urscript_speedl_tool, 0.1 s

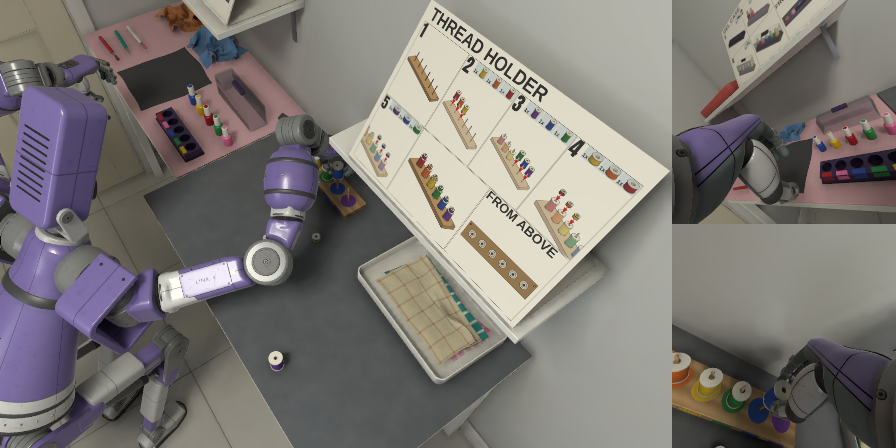R 6 977 840, 2 100 2, 89 -3 45, 22, tips 15 27 124, 21 65 126, 4 63 125, -13 58 122. L -597 879 1022, 16 94 30, -44 34 -83, 40, tips 15 -19 124, 21 -74 126, 4 -74 125, -13 -74 122. Base. Camera 1081, 0 83 56, 100 0 0

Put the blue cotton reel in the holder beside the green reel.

speedl(in_tool([0.001, -0.001, 0.016, 0.00, 0.00, 0.00]), a=5) # right
rq_move(236) # right
set_thumb([0.000, 0.000, 0.000]) # right
set_index([0.000, 0.000, 0.000]) # right
set_middle([0.000, 0.000, 0.000]) # right
set_ring([0.000, 0.000, 0.000]) # right
speedl(in_tool([0.000, 0.000, 0.000, 0.00, 0.00, 0.00]), a=5) # left
rq_move(149) # left
set_thumb([0.000, 0.000, 0.000]) # left
set_index([0.000, 0.000, 0.000]) # left
set_middle([0.000, 0.000, 0.000]) # left
set_ring([0.000, 0.000, 0.000]) # left
set_base([0.000, 0.000, 0.00])
